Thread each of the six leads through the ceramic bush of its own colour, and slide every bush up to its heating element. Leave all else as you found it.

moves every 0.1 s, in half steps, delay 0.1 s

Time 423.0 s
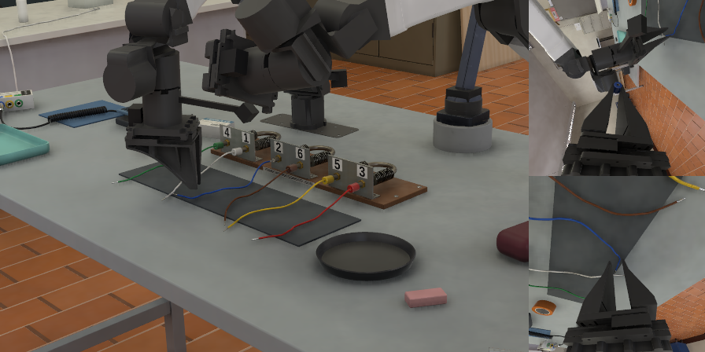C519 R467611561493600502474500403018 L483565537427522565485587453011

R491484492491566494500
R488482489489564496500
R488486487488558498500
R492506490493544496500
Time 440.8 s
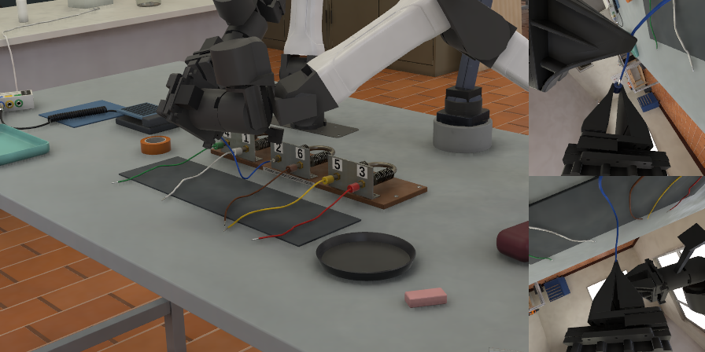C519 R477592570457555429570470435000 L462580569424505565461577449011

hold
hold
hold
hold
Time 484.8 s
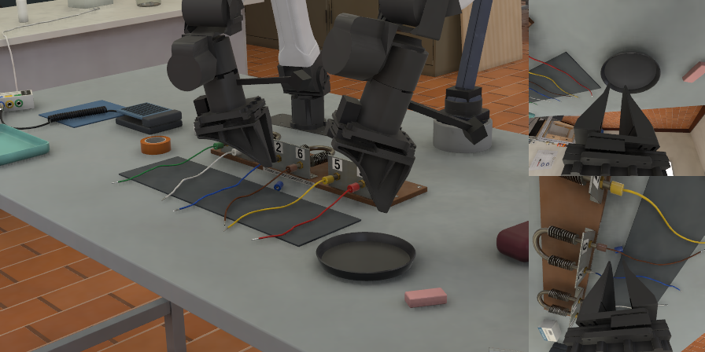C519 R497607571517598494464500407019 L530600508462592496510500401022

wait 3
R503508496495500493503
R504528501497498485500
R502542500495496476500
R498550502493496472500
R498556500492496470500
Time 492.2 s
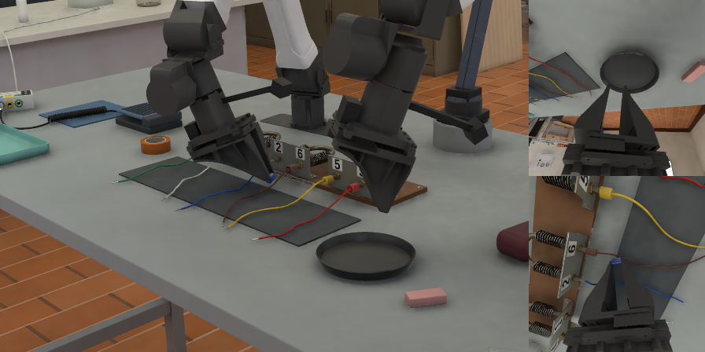C519 R495609567532594486463499407015 L531600508462593496510500401022

R494454501501488504500 L506508493499500494500
R504486503505478505500 L506510493
R508502500502464509500
R509510494500454510500 L506510493500500492500
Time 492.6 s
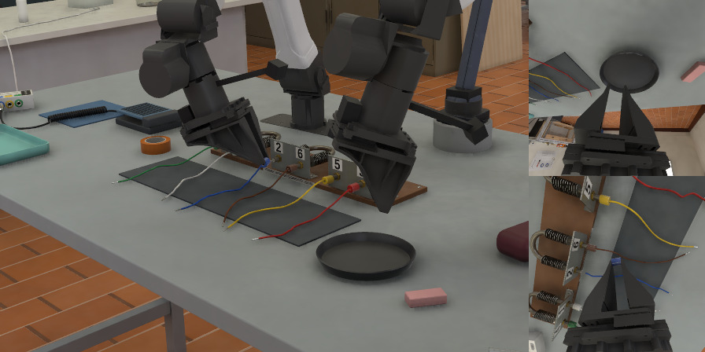C519 R495604566531594486468497405015 L531600508463593496510500401022

R515516489500446512500
R515514489497444514500 L505508495
R513510488495442515500
R510508490494442517500 L505508495
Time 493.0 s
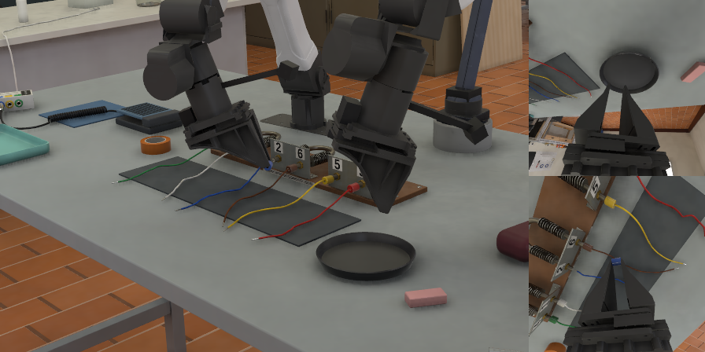C519 R497605563529595489491492401015 L531600508463593496510500401022

R508508489494440517500
R506510489494440517500 L504508493
R506510489496440518500
R506510489496440518500
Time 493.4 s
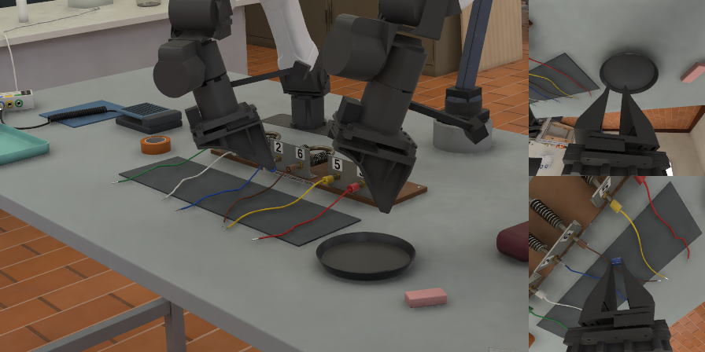C519 R498604559523597490517486402015 L531600508463593496510500401022

R504510489496440518500
R504512489496440518500 L504508493
R504512489496440518500
R504512489496440518500
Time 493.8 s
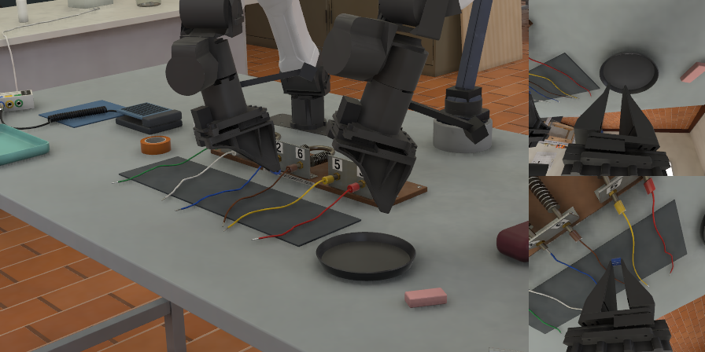C519 R500604555518598490542483411015 L531600508463593496510500401022

R504512489496440518500
R505512487496440518500
R505514487494440517500 L504510493
R505514485494440517500
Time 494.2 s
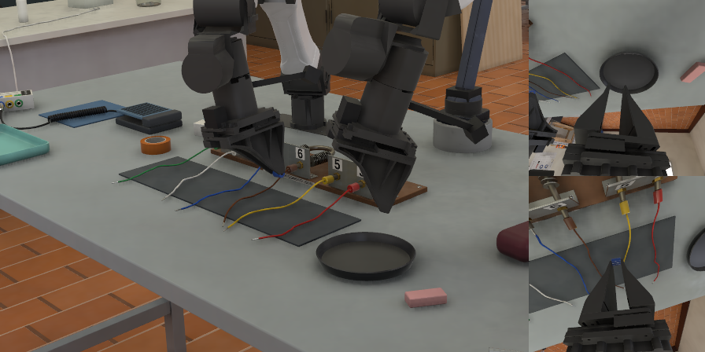C519 R501604552513598489565483426015 L531600508463593496510500401022

R504514480494440519500
R502514472492440521500 L503510495
R501512465487442522500 L504510493
R500512461485442522500
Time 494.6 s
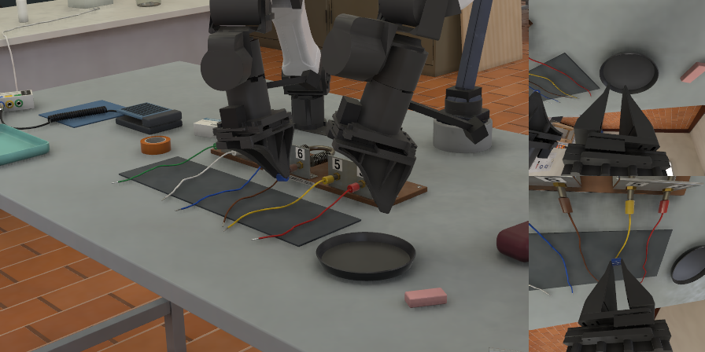C519 R503604548509599486583485446015 L531600508463593496510500401022

R500512461485442522500
R499510455483442521500 L502512492
R499510453483440521500 L502510492
R501510455485440522500
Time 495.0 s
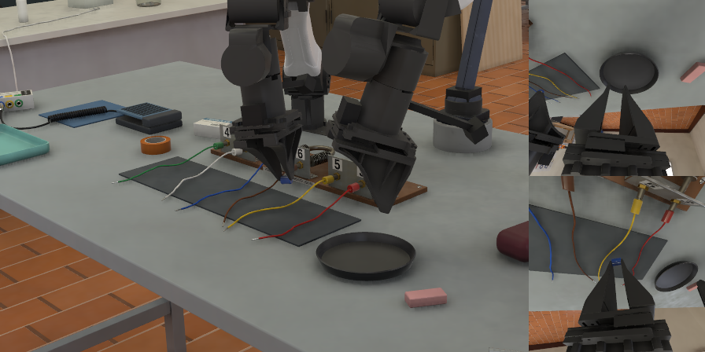C519 R504604545506598482594489469015 L531600508464593496510500401022

R501514465487440522500
R501518474490442520500 L502506492
R500516478488444520500
R500518478488450520500 L501506494
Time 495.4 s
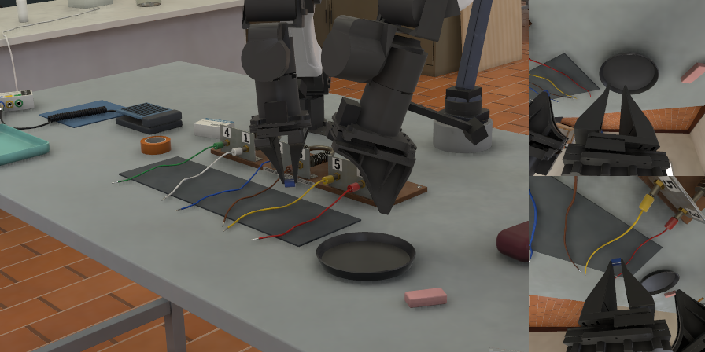C519 R506604542503597478600495494015 L531600508464593496510500401022

R500544482493462515500
R501564484498474512500
R497566483498484508500 L501508494499500494500
R496564487 L503508495
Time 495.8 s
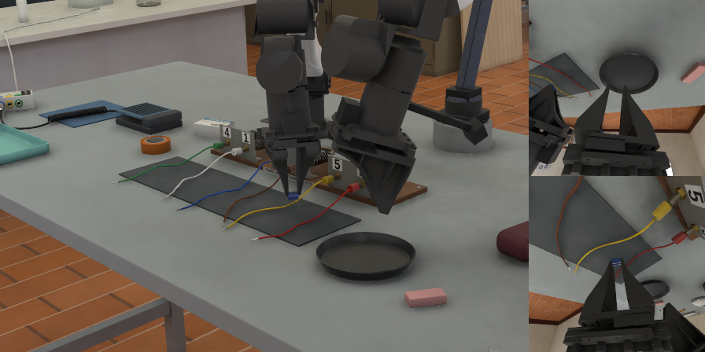C519 R507609541503597477600499508015 L531600508464593496510500401022

R493560493
R495554497
R495546497
R496542497
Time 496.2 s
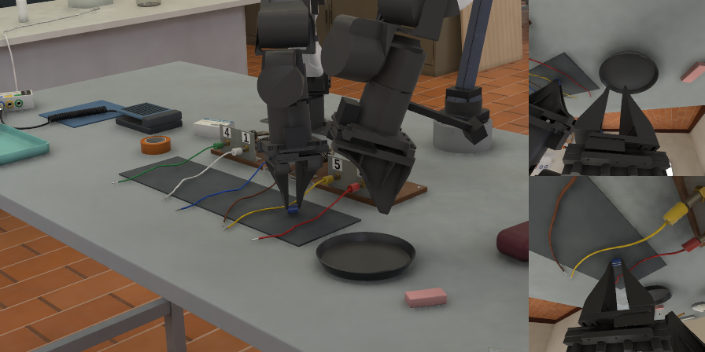C519 R506613540502597477600500510015 L531600508463593496510500401022

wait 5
R496536497
R496532497499498504512
R497518495500498502500
R499504496498500500500
R499500496
R499500496
hold
hold
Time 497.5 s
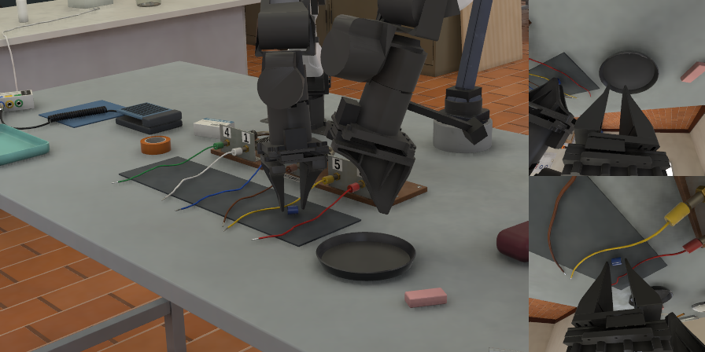C519 R506613540503597477600500510027 L531600508463593496510500401022

hold
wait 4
R492466498500512502529
R485434503500524502500 L505506495
R470414506500538502500
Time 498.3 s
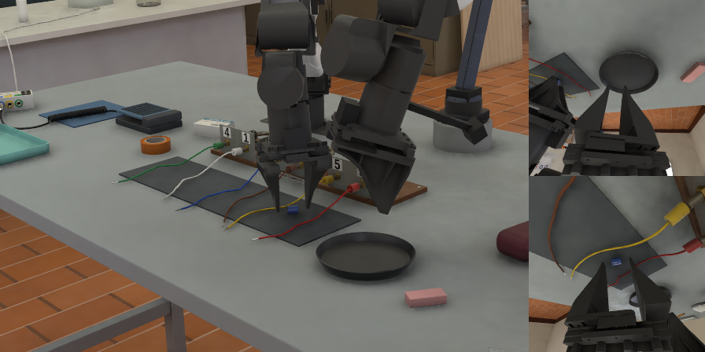C519 R506611540502597477600500508056 L531600508463593496510500401022

R456412516500550500500 L502506498499500494503
R441448541508558500500 L489506514501498494500
R430484565516562499500 L471506535
R427498569516564499500 L450508557500496492500
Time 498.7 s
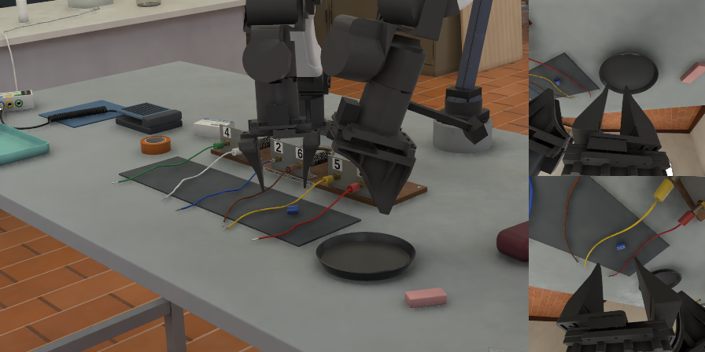C519 R500604541498597477599498486056 L530600509464593496510500401025

R427500567512566500500 L431510580
R430496555508566500500 L426512593
R429490547506566501500 L430512594502494490500
R427484540504564503500 L435512591
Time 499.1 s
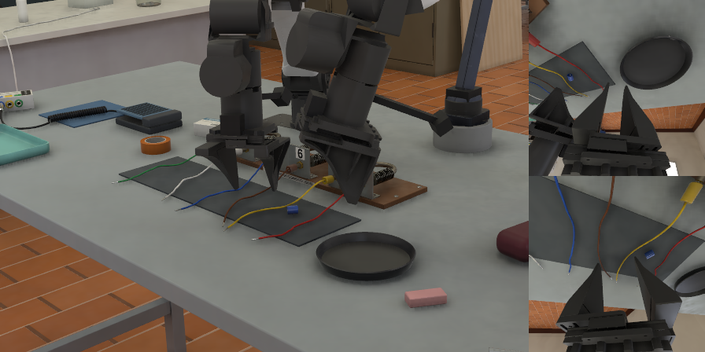C519 R489608550495599486591499458056 L518600522463593497508499400025

R428484545504564503500 L435516587
R430494551510564502500 L436528585500490488500
R436506554513562498500 L439544581
R443512552515558499500 L441554570500492492500
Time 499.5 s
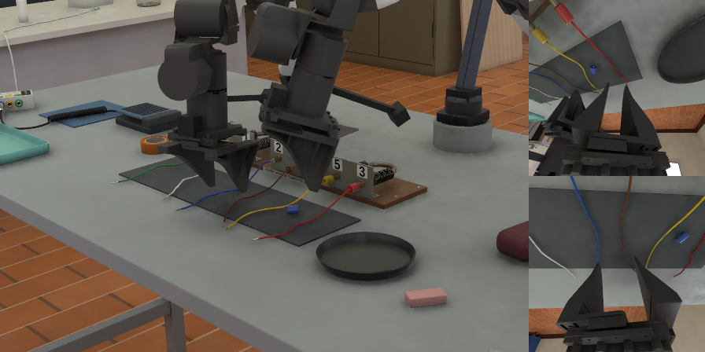C519 R479609555492599490575500434056 L506601535463593497508500400025

R454518548517550497500 L447558552498492498500
R471520541 L463548531
R487518532515524499500
hold
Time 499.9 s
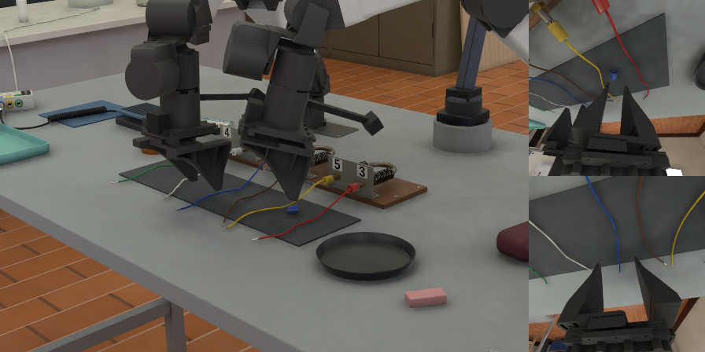C519 R472610559491599494562501421056 L502608542467594497509501400025

hold
hold
R502518519511504498500
hold
hold
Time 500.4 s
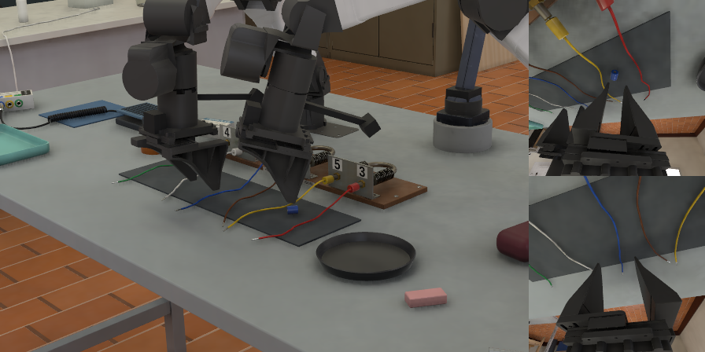C519 R472610559491599495560501420056 L501607542466594497510500401025

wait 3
R495534503506510501464 L489522502498496502500
R488548489502518502500 L497534505496494499500
R487558485499520504500 L498544508496492497500
R484562487 L502552511
R487562491 L500550512
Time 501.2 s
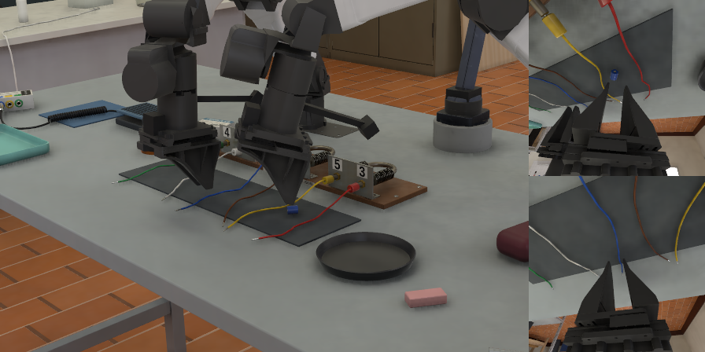C519 R472612557490599494556501417020 L501609542466594496512500401025

R489556496 L496548511
R490550498 L496546509
R490546500 L496544507
L497538505
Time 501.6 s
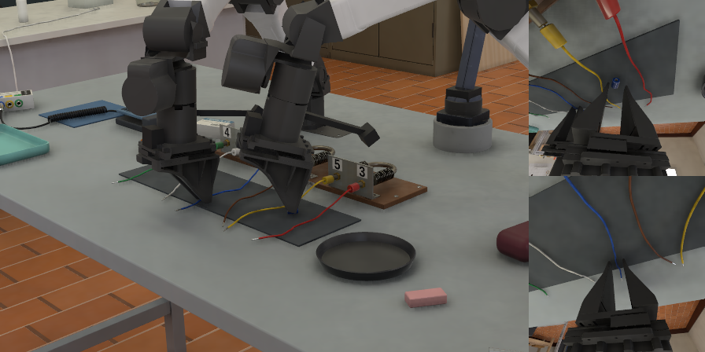C519 R471615556490599494554500416020 L502612544467594495513500401025

hold
R491542502
hold
hold
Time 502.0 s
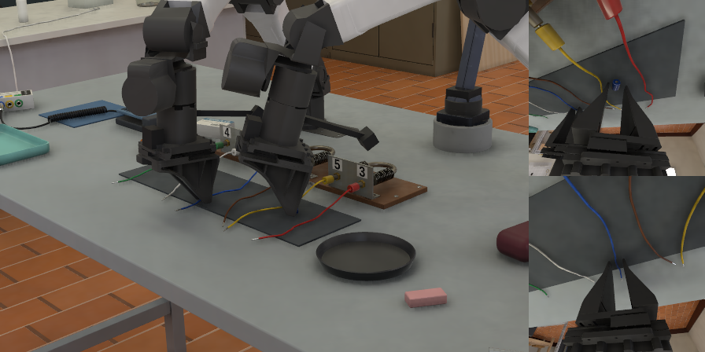C519 R471615556490599494554500416020 L501613544466594495513500401025

R491542502504504503480 L501516504500500498484
L501502504
L499498504500500500500
R494542501502504500500 L499498504500500500497
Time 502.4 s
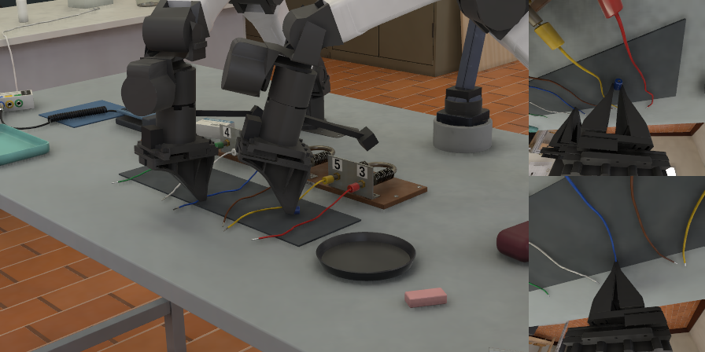C519 R471615557489599494554501416000 L501612544465594495513500401011

hold
L499500506500500500497
hold
hold
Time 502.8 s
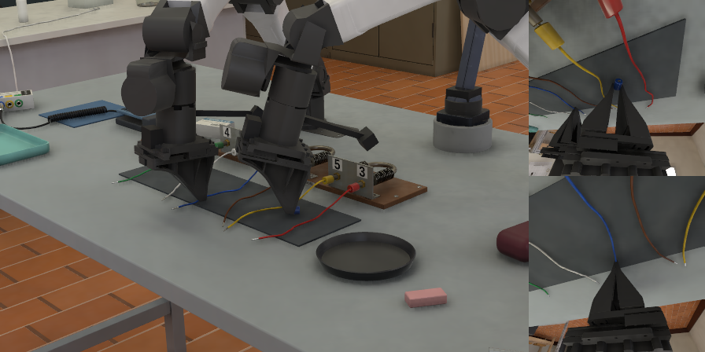C519 R471615557489599494554501416000 L501612544465594495513500401011

hold
hold
R500494500489496502500 L499452504507496507500
R504452499477488503500 L493408503513492517500
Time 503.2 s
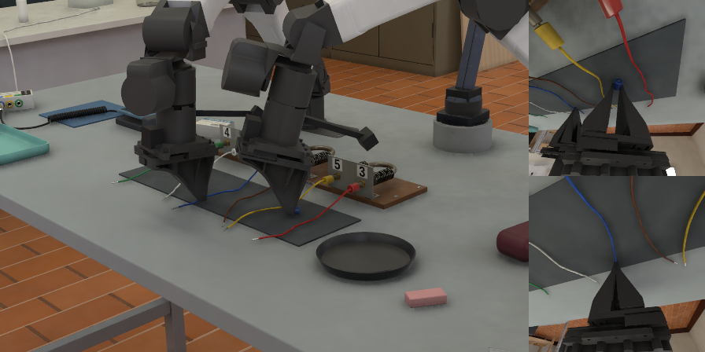C519 R471615557489599494554500416000 L501612544465594495513500401011

R511430504464482507500 L474378505518488530500
R514418509457476510500 L449356510523486546500
R511414504446472514500 L424348511529482557500
R507422497442470517500 L410358512533478560500
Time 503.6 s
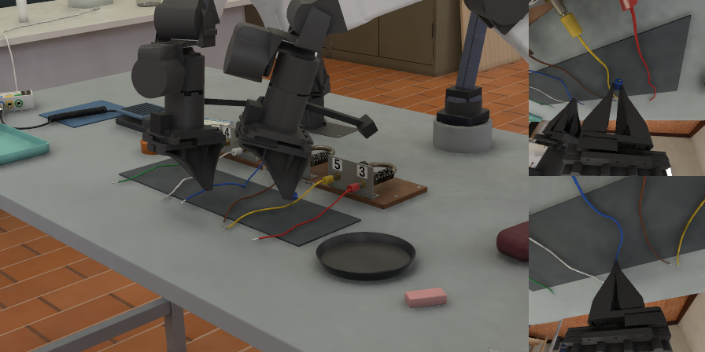C519 R474608561488598482560493420000 L499603544457590500517509402011

R503440495440470516500 L409386518538478557500
R501452496442470517500 L414410521538478553500
R501456494442468517500 L418414524539480551500
R500450490442468517500 L418406524538480553500
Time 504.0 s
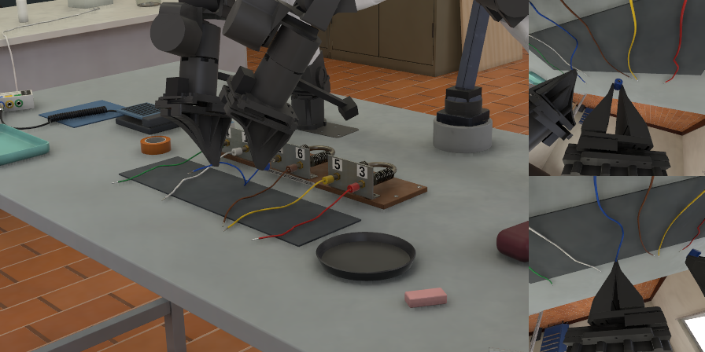C519 R476603565485590460569480431000 L488594547440580508523527406011

R503444486439468518500 L420400525538480553500
R503440486439468518500 L418396524538478555500
R506440489441468519500 L417398528538480555500
R507440493441466519500 L418406532538480553500
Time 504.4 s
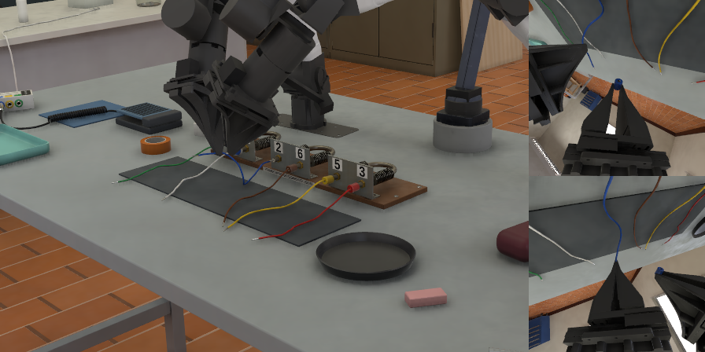C519 R477598567486578439578471445000 L478587550426566513525545414011

R511440496443466519500 L416426534539480549500
R510442500443466519500 L417440536538480546500
R513444498447468518500 L432430541533480548500
R511450496454472517500 L453422552527482546500
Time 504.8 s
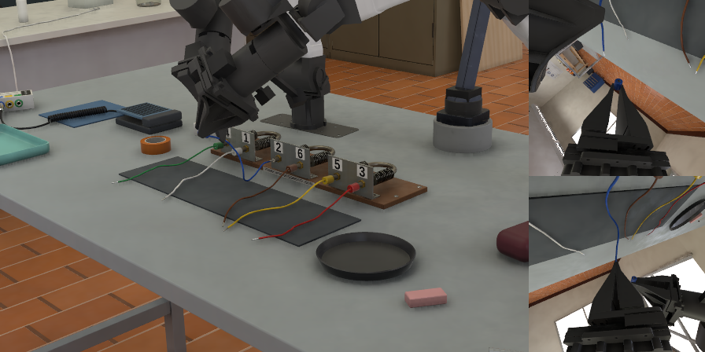C519 R479593570490563423586466461000 L468580553414549513523562425011

R510458492462478515500 L474432550519488537500
hold
R504474491 L489416516
hold
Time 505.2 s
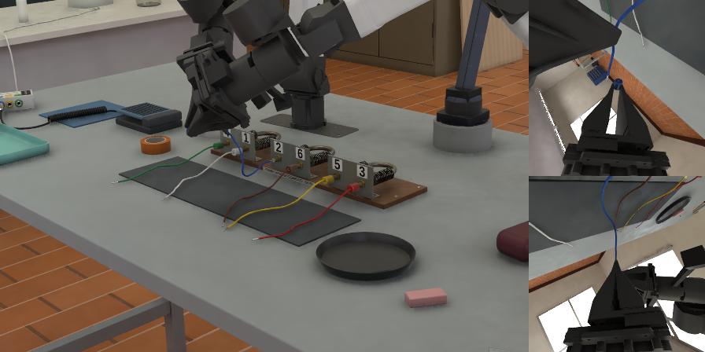C519 R480590569493553415590466472000 L466581560410542514521569431011

hold
hold
hold
L500456498
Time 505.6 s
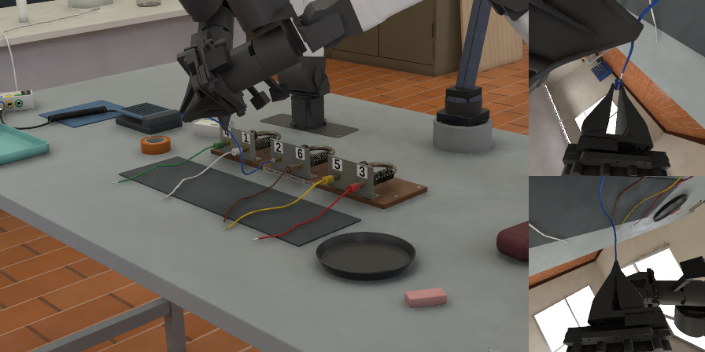C519 R480589569494551414590466473000 L465577559408538514518570431011

hold
hold
hold
hold
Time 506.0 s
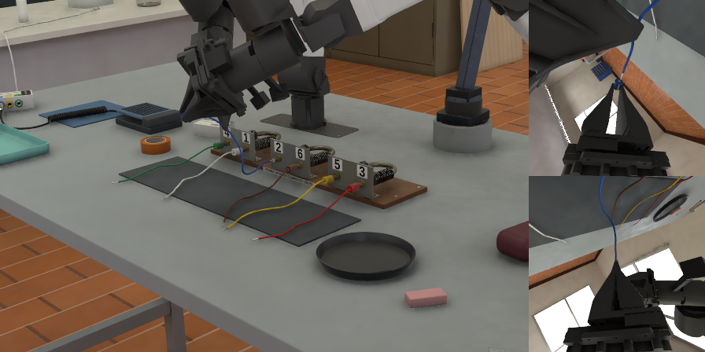C519 R480589568494551414590466473000 L465577559408538514518570431011

hold
R490500510502502509500 L499462506502500509500
R480510516510508512500 L498468512503504507500
R478512518512508513500 L498468512503506507500
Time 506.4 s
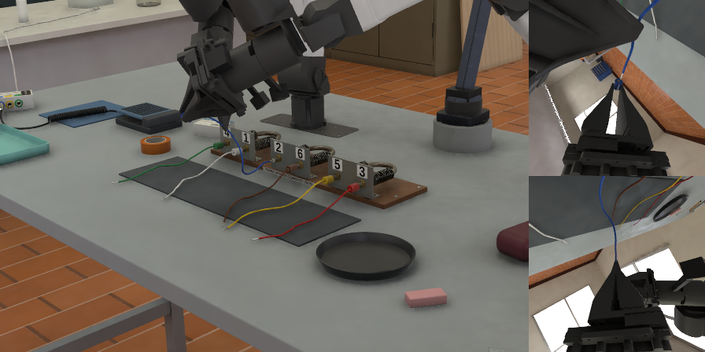C519 R480589569493551415591467473000 L465577560408538514518570431011

hold
hold
L498468510503504507500
R494502511
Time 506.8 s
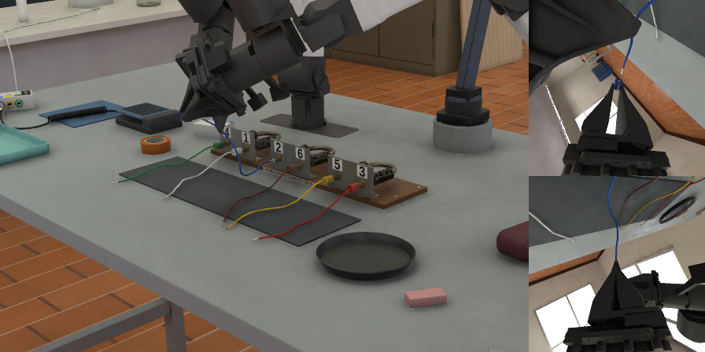C519 R478591570490554416591471470000 L465577560409538515518570431011

hold
hold
hold
hold
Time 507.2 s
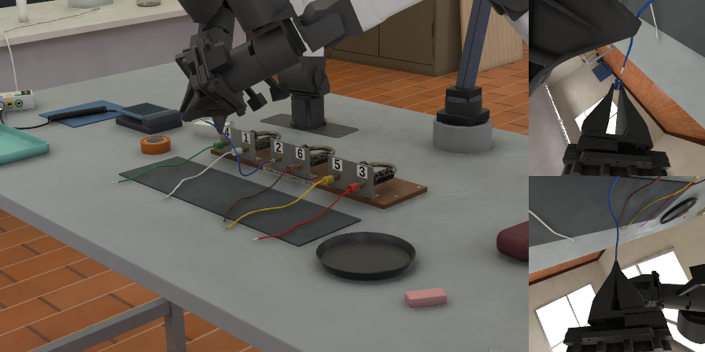C519 R478591570489554416591471470000 L465577560409538515518570431011

hold
R507494504500504492500 L508486512504506499500
R517488497496504481500 L515500517506510491500
R519488498 L517504518506510489500
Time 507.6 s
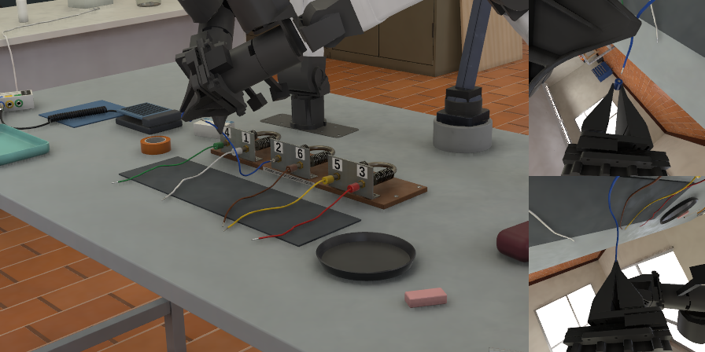C519 R478590570489554416590470469000 L465577560409538516517571431011

R519488498495502483500
hold
hold
hold
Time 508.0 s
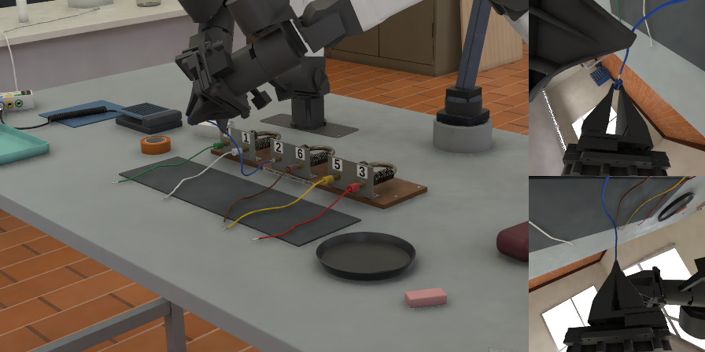C519 R479590569491553416588465469000 L467579561411542518519571432011

hold
hold
hold
hold
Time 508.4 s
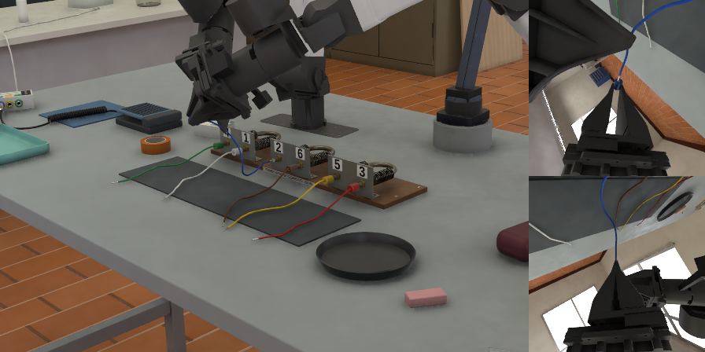C519 R479590569491553416588464469000 L467579562411542518519571432011

hold
hold
R496494501500504500500 L500482508506504501500
R487496504502508502500 L502480513510504502500
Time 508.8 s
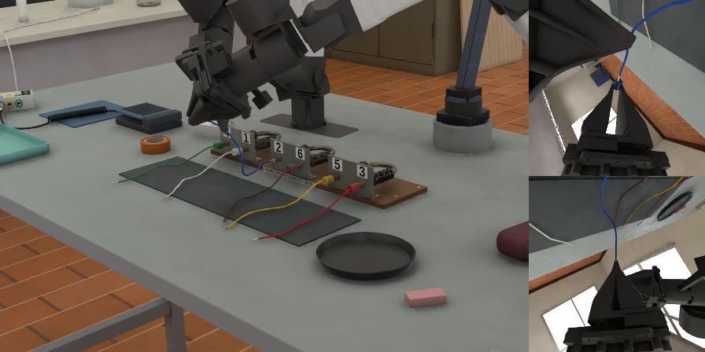C519 R479590569491553416588464469000 L467579562411542519519571432011

R485496503501508504500
hold
hold
hold
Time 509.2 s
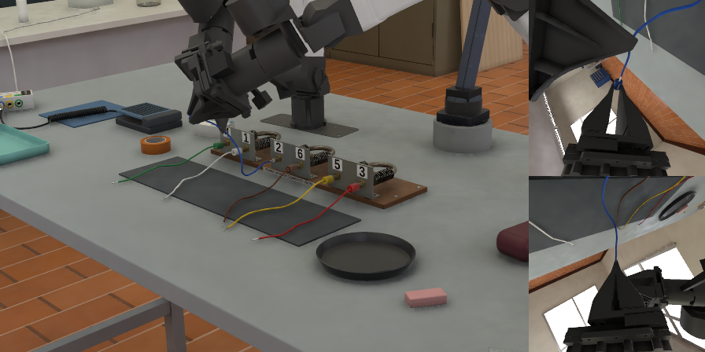C519 R479590569490554416588465467000 L467579562411541520519572433011

R491494502
hold
hold
hold
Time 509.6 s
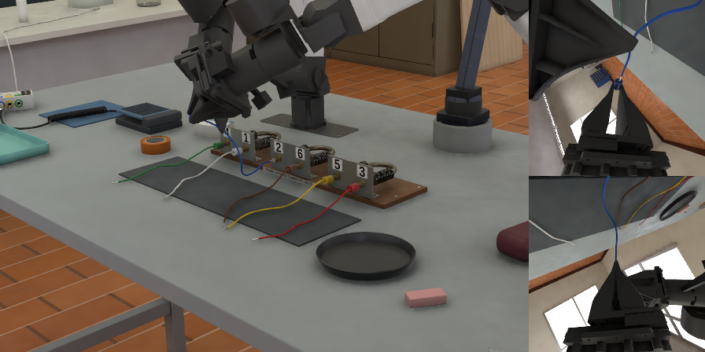C519 R478590569489554416588466467000 L467579562411541520519572434011

hold
R487494502500506502500 L501484506501506504500
R485494501501508504500 L502484509497510505500
R483494503
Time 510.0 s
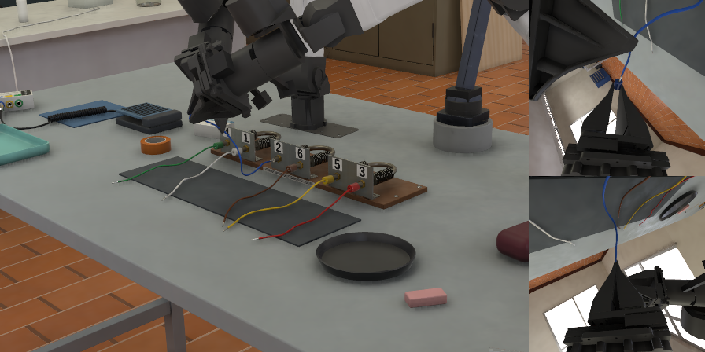C519 R478590570489554416588466466000 L467579563411541521518573434011

R485494501
hold
hold
hold
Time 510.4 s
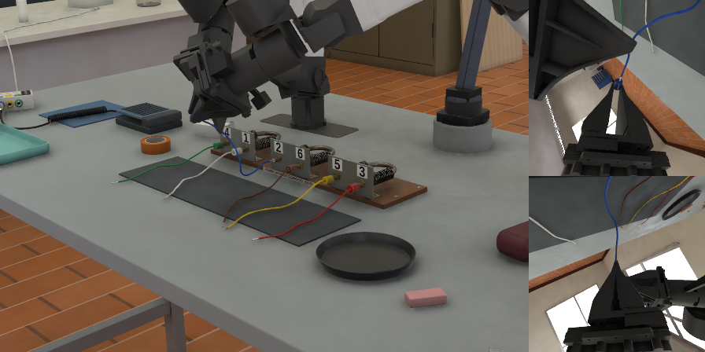C519 R478590570488554417588467465000 L468579563412541522517572433011

hold
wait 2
R490494500 L500484502497504505500
R490494500499506504500 L500484500
hold
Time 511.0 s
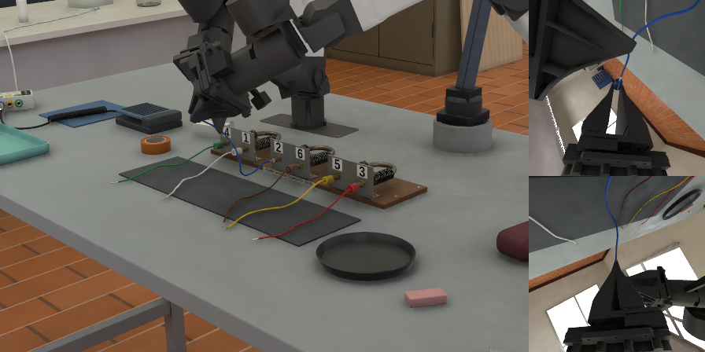C519 R477590570487554417588467465000 L468579563412541522516572432011

hold
hold
hold
hold
